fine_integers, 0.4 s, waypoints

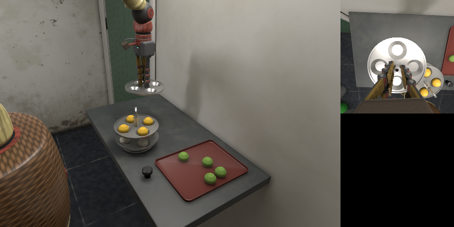R 623 137 964, 1 0 -100, -8 -100 0, 20. Base. Camera 87 -620 1323, 59 64 -49, 75 -66 4
62311,13685,96423,31368,-1244,193,1952,0,0,0

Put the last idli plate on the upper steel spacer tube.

58935,10547,98879,31312,-1257,38,996,15,17,1
